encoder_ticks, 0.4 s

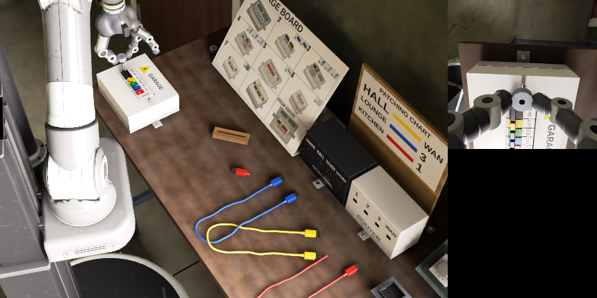R joints -79 29 -4 102 -12 58 37, 199 530 120, 0 0 -100, 94 35 0, 20, tips 0 -23 176, 30 94 176, 0 20 177, -30 94 176. Torso joints 718. Camera 188 -936 1521, 13 60 -79, 98 -20 0
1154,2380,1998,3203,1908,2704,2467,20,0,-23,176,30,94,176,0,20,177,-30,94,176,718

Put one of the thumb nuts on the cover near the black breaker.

1150,2386,1996,3203,1906,2696,2475,5,0,-14,173,30,94,176,0,7,172,-30,94,176,718
